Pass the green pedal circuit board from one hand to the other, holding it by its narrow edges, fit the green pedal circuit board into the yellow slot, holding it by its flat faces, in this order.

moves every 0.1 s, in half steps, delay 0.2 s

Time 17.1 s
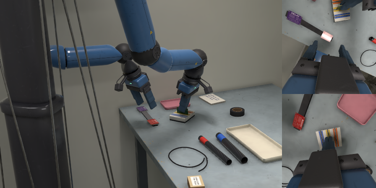C520 R534673679476596517555500583001e500591612 L499660665532594512558491419073e405591636

R500500500
hold
hold
hold
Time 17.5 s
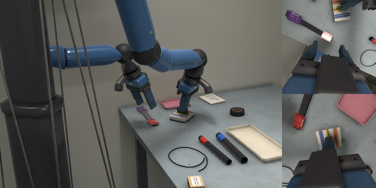C520 R534673679476596516555500583001e500591612 L499660665532594512558491419073e405592636

R500500500500500500528
hold
hold
hold
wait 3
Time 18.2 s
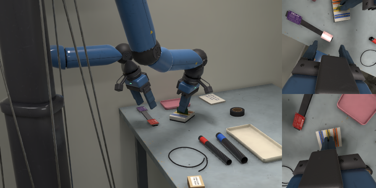C520 R535673679476596516555500583011e500591612 L499660665532594512558491419073e405592636

R500490500
R500476498
R502458496
R506442494
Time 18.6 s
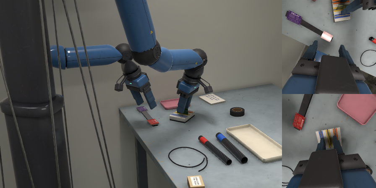C520 R535672679476596516555500583029e500591612 L499660665532594512558491419073e405592636

R508436494
R508440494
R508450494
R506460496
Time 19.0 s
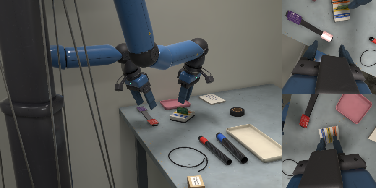C520 R536659678476596516555500583029e498592609 L499660665532594512558491419073e405592636

R504476498
hold
R500498500
hold
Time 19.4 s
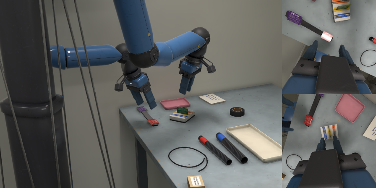C520 R537652677476596516556500583029e498592608 L499660665532594512558491419073e405592636

hold
hold
hold
hold
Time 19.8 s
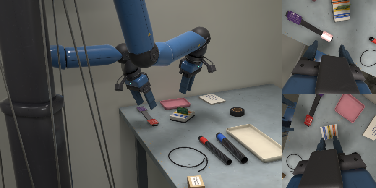C520 R537651677476596516555500583029e498592609 L499660665532594512558491419073e405592636

hold
hold
hold
hold
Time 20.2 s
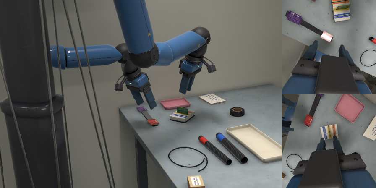C520 R537651677476596516555500583029e498592609 L499660665532594512558491419073e405592636

done
